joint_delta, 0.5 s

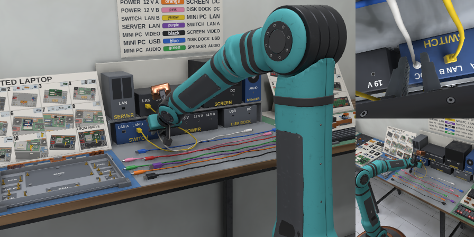R joints -2 -2 120 -36 7 39, 778 14 48, 83 -4 -55, 5 100 0, 18. Camera -426 499 415, 88 -42 -24, -44 -90 -4

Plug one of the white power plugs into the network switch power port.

R500500502496499504491
